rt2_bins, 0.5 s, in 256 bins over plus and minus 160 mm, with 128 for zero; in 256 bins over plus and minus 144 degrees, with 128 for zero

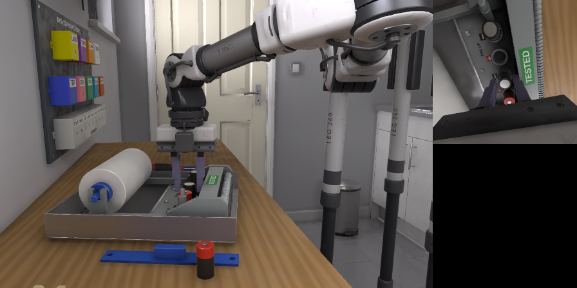R 597 -68 65, -1 -1 -100, -85 52 1, 33. Base. Camera 861 564 278, -45 -87 -19, -89 46 -1

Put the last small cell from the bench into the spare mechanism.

0 135 148 179 128 128 128 178 128 128 128
